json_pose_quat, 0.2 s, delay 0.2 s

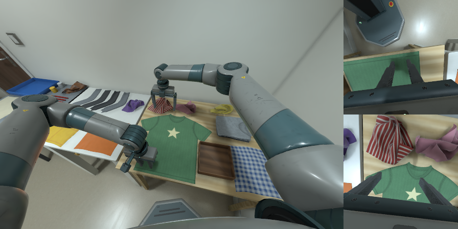R 721 -25 112, 0 0 -100, -31 -95 0, 128. L 361 95 62, 0 0 -100, 31 95 0, 40. Base. Camera 136 -8 661, 68 -8 -73, -11 -99 0
{"right": {"position": [0.721, -0.025, 0.112], "rotation": [0.001, 0.988, -0.157, 0.000], "gripper": 0.128}, "left": {"position": [0.361, 0.095, 0.062], "rotation": [0.001, 0.156, 0.988, 0.000], "gripper": 0.040}, "base": [0.000, 0.000, 0.000]}

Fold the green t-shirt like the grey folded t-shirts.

{"right": {"position": [0.721, -0.025, 0.096], "gripper": 0.049}, "left": {"position": [0.361, 0.094, 0.059]}}
